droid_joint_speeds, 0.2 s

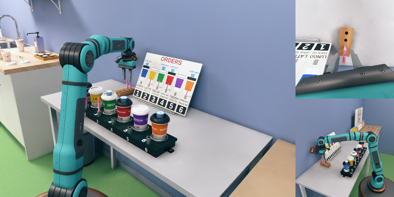R joints -50 11 86 0 83 12, 519 547 113, 0 0 -100, -62 79 0, 35. Base. Camera 60 -871 572, 37 85 -37, 92 -39 2

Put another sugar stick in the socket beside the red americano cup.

[0.00, 0.01, 0.08, 0.00, -0.08, 0.00, 0.68, 0.000, 0.000, 0.00]
